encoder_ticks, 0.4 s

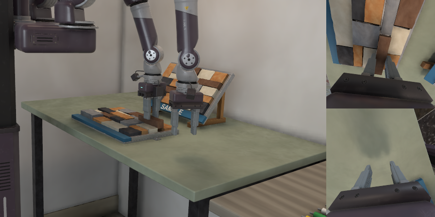R joints 36 46 42 86 -2 7 -108, 336 -391 79, 0 0 -100, -96 29 0, 52. L joints -46 77 -4 86 0 19 -37, 369 -133 66, 0 0 -100, 99 13 0, 28. Torso joints 903. Base. Camera -369 -1373 413, 52 82 -22, 85 -53 5
2459,2571,2521,3025,2028,2123,822,52,1523,2927,2008,3031,2049,2268,1630,28,903,0,0,2048

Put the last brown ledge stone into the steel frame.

2459,2571,2521,3025,2028,2123,823,52,1524,2940,2011,3020,2049,2263,1630,17,904,0,0,2048
